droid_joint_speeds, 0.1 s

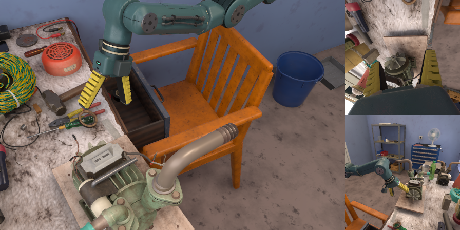R joints -14 34 37 41 10 -86 -88, 618 138 183, 38 27 -89, -88 -18 -43, 92. Torso joints 591. Camera 741 720 801, -31 -58 -75, -89 45 3

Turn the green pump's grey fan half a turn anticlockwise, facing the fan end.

done
